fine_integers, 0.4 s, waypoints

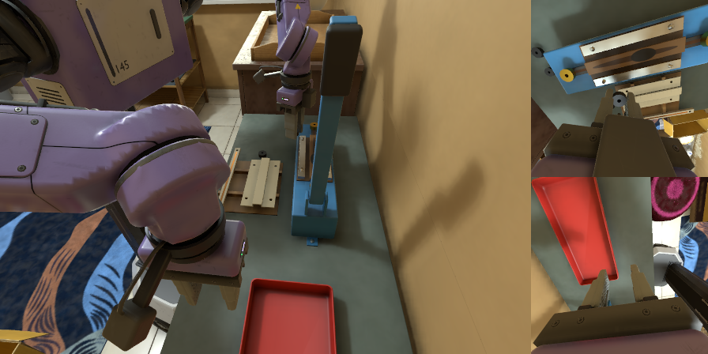R 487 -338 185, 0 0 -100, -96 -28 0, 40. L 434 126 132, 1 -1 -100, -14 -99 0, 24. Base. Camera 624 -451 524, -32 67 -67, 92 40 -4
48669,-33792,18513,25099,-18884,-71,3994,43391,12622,13215,31292,-2132,156,2385,0,0,0

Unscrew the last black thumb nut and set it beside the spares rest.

48670,-33774,18511,25096,-18881,-58,3994,38376,15942,7449,27240,-15658,74,1857,-1,0,-4
